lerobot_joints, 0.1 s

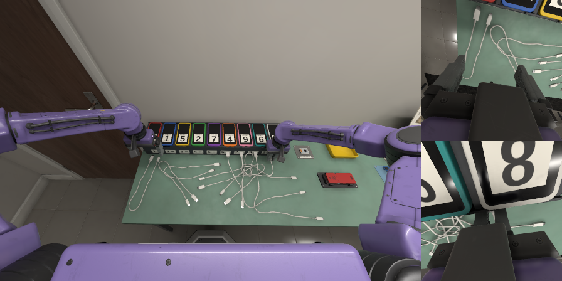R joints 97 44 44 87 -64 -59 53, 510 -304 838, -3 0 -100, -2 -100 0, 15. L joints 122 53 41 113 -59 -74 70, 461 258 978, 0 0 -100, 0 -100 0, 94. Torso joints 839. Base. Head 0 55. Camera 122 0 1544, 57 0 -82, 0 -100 0
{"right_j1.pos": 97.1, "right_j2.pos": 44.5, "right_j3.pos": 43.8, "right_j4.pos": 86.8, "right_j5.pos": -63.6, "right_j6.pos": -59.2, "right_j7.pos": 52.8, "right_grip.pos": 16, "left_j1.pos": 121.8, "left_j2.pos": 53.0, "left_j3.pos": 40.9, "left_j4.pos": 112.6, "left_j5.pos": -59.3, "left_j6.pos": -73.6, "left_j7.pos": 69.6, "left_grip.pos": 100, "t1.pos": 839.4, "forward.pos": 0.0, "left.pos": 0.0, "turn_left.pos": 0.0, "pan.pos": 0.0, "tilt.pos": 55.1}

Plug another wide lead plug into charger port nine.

{"right_j1.pos": 96.6, "right_j2.pos": 43.6, "right_j3.pos": 44.4, "right_j4.pos": 85.0, "right_j5.pos": -62.3, "right_j6.pos": -59.8, "right_j7.pos": 51.6, "right_grip.pos": 0, "left_j1.pos": 121.8, "left_j2.pos": 53.0, "left_j3.pos": 40.9, "left_j4.pos": 112.6, "left_j5.pos": -59.3, "left_j6.pos": -73.6, "left_j7.pos": 69.6, "left_grip.pos": 100, "t1.pos": 839.4, "forward.pos": 0.1, "left.pos": 0.0, "turn_left.pos": 0.0, "pan.pos": 0.0, "tilt.pos": 55.1}
